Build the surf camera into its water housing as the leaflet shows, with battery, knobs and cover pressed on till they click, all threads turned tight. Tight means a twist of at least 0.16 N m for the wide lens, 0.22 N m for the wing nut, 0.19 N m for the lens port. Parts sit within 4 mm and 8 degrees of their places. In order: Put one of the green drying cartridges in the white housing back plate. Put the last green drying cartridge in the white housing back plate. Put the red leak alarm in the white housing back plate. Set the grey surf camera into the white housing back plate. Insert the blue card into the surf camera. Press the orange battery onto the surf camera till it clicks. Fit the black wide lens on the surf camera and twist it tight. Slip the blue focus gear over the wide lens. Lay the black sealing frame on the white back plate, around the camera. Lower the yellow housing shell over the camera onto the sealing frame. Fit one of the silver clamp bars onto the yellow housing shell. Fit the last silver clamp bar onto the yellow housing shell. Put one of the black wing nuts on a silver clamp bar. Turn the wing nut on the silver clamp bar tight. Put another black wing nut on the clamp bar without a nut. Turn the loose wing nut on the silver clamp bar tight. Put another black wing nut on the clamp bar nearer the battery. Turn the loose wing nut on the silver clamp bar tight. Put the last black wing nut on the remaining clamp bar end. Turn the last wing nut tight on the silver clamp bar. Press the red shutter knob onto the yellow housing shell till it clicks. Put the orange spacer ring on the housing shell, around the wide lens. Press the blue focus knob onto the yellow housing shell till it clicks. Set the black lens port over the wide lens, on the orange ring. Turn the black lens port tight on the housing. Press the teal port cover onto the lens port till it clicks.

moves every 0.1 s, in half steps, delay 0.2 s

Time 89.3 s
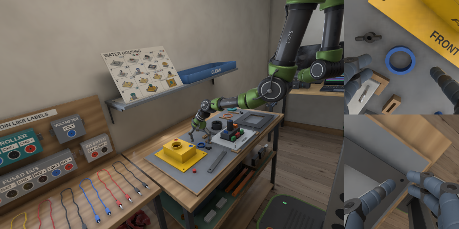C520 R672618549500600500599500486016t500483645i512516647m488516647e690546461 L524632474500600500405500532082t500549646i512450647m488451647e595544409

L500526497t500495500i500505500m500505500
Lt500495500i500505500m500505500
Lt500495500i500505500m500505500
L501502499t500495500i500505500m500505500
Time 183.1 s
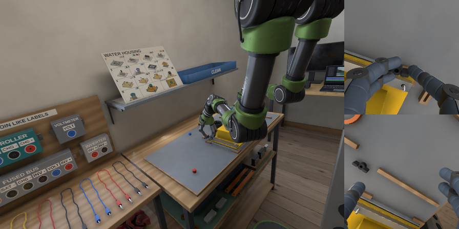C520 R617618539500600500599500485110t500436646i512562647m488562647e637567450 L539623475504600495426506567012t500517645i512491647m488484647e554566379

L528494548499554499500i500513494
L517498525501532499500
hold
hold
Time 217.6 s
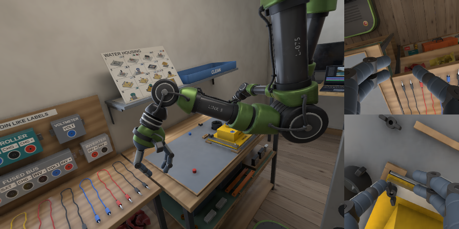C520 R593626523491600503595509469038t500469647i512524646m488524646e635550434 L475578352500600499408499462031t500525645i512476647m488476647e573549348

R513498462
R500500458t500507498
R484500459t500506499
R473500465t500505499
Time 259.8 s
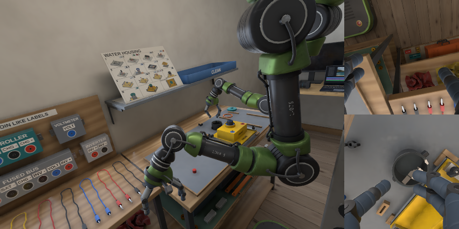C520 R554618532502600499598498483032t500475645i512524647m488524646e615575460 L475613352500600499408499462109t500564646i512437647m488437647e573584348

R412550565501498499500
R434538550
R460522531503498500500
hold
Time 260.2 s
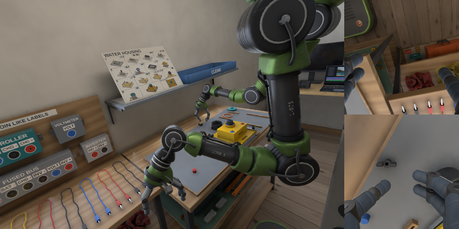C520 R537627544504600498599496484032t500475645i512524647m488524646e602563473 L475613352500600499408499462109t500564646i512437647m488437647e573584348

hold
hold
hold
hold
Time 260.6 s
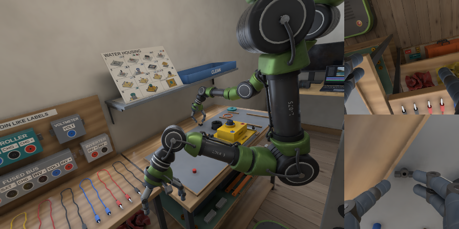C520 R534629547504600500599496485032t500475645i512524647m488524646e600560475 L475613352500600499408499462109t500564646i512437647m488437647e573584348

R501502499500504500500t500493500i500507500m500507500
R500506500500508500500
R501514501500516500500
R500524503500522500500
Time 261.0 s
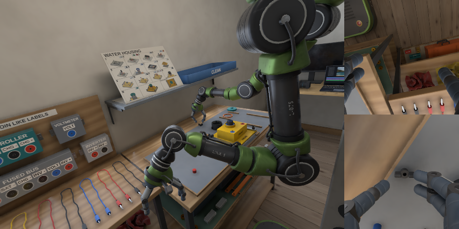C520 R534629547504600500598496483041t500470645i512529647m488528647e600560475 L475613352500600499408499462109t500564646i512437647m488437647e573584348

R503536503500522500500
R501542501
R501532501
hold
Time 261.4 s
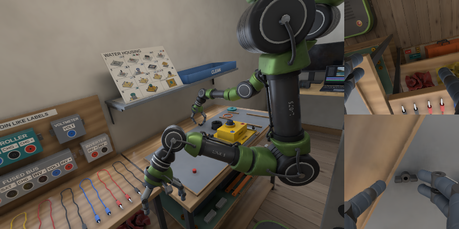C520 R534635547504600499596496473046t500468645i512531647m488531647e599559476 L475613352500600499408499462109t500564646i512437647m488437647e573584348

R501504499
hold
hold
hold
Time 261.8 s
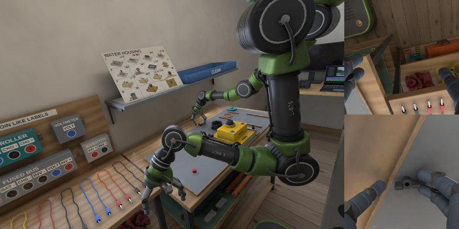C520 R534637548504600499596496472046t500468645i512531647m488531647e599559476 L475613352500600499408499462109t500564646i512437647m488437647e573584348

hold
hold
hold
R501496499
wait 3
Rt500504500i500495500m500496500
Rt500505500m500495500
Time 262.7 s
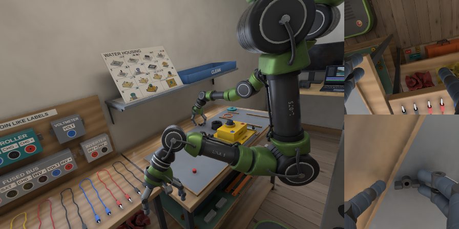C520 R534637548504600499596496472046t500468645i512531647m488531647e599559476 L475613352500600499408499462109t500564646i512437647m488437647e573584348

Ri500495500m500495500
Rt500505500i500495500m500495500
Rt500504500i500495500m500495500
Rt500504500i500495500m500495500
Rt500504500i500495500m500495500
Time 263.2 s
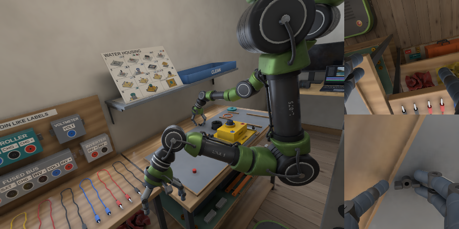C520 R534637548504600499596496472034t500474645i512525647m488525647e599559476 L475613352500600499408499462109t500564646i512437647m488437647e573584348

Rt500504500i500495500m500495500
Rt500504500i500495500m500495500
Rt500504500i500495500m500495500
Rt500504500i500494500m500495500
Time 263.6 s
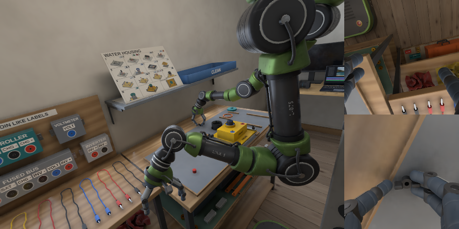C520 R534637548504600499596496472023t500479645i512519647m488519647e599559476 L475613352500600499408499462109t500564646i512437647m488437647e573584348

Rt500499500i500497500m500495500
Rt500503499i500497499m500498499
Rt500510496i500493497m500494497
Rt500517493i500489495m500491495
Ri500488495m500489496
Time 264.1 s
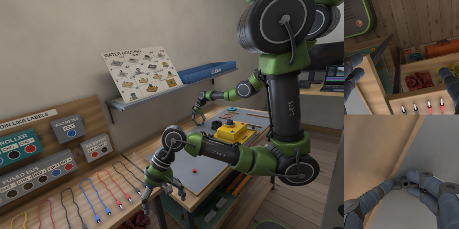C520 R534637548504600499596496472018t500480645i512515647m488515647e599559476 L475613352500600499408499462109t500564646i512437647m488437647e573584348

Rm500489496
hold
hold
R501490499
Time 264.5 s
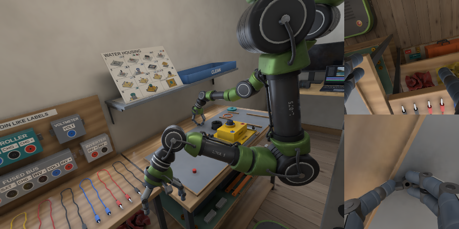C520 R534637548504600499596496472014t500484644i512514646m488515646e599559476 L475613352500600499408499462109t500564646i512437647m488437647e573584348

R503480494
R510460473
R520440443500498500500
R532426405500494500500
R542418375500492500500
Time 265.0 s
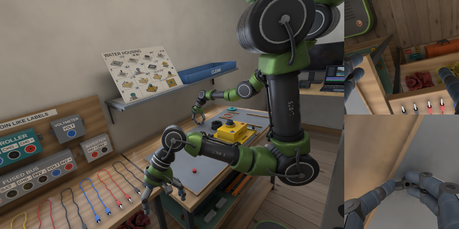C520 R534633546504600499596496472014t500484644i512514646m488515646e602563472 L475613352500600499408499462109t500564646i512437647m488437647e573584348

R548416356499490499500
R551416350499490499500
R551418347499490496500
R552422346499490496500
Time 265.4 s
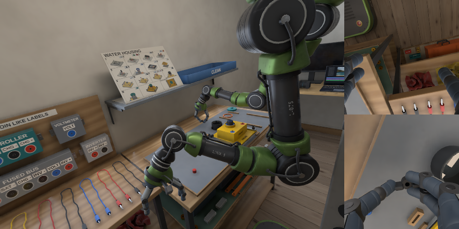C520 R540620527503600500597497476014t500484644i512514646m488515646e612576455 L475613352500600499408499462109t500564646i512437647m488437647e573584348

R553434341499490496500
R555452337497490497500
R555478334497490497500
R555502332497488497500
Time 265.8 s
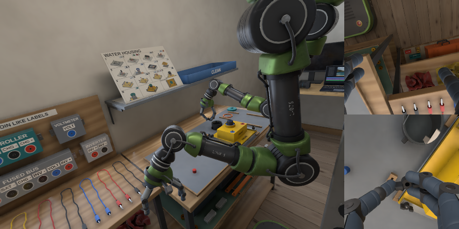C520 R548609503505600500598496481014t500484644i512514646m488515646e622583440 L475613352500600499408499462109t500564646i512437647m488437647e573584348

R556520333497488497500
R556530333497488497500
R555532334497490497500
R553534341499490499500
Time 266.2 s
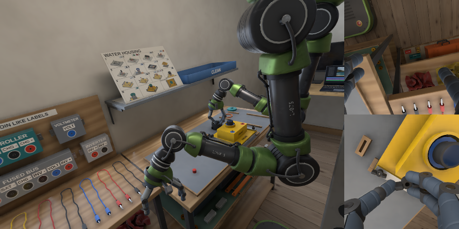C520 R557609476506600500599494487014t500484644i512514646m488515646e637585424 L475613352500600499408499462109t500564646i512437647m488437647e573584348

R545544370499492499500
R535554402499494499500
R521554442
R511546472
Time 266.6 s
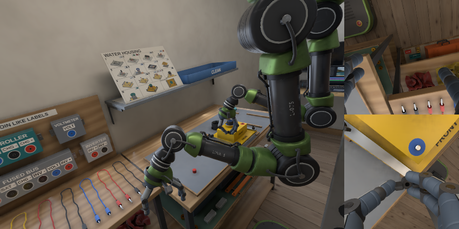C520 R565615452507600500599493493014t500484644i512514646m488515646e655584416 L475613352500600499408499462109t500564646i512437647m488437647e573584348

R504528490
hold
R501504499
hold
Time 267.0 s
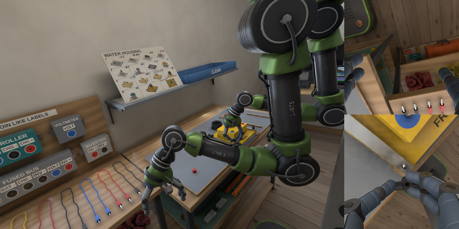C520 R567622447508600500599492493014t500484644i512514646m488515646e659583415 L475613352500600499408499462109t500564646i512437647m488437647e573584348

R501500499
hold
R501500501
R501502504
R501504510
R503506511
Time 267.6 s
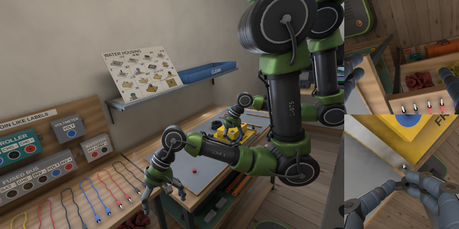C520 R567622447508600500600492493014t500484644i512514646m488515646e659583415 L475613352500600499408499462109t500564646i512437647m488437647e573584348

R501506513501500499500
R503506514
R503506514
R504506513
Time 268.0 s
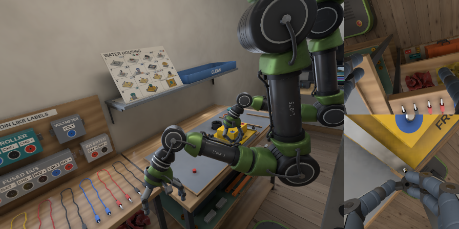C520 R567623449508600500599492493014t500484644i512514646m488515646e658583415 L475613352500600499408499462109t500564646i512437647m488437647e573584348

R503506508
R503508506
R500510503
R501512501
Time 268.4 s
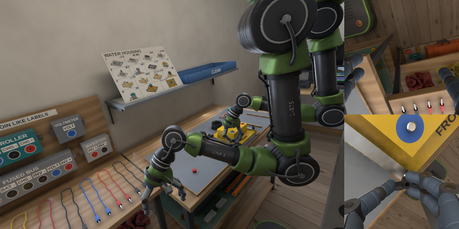C520 R568624451508600500599492493014t500484644i512514646m488515646e658583414 L475613352500600499408499462109t500564646i512437647m488437647e573584348

R501510499
R501510499
R501510499
R500510500
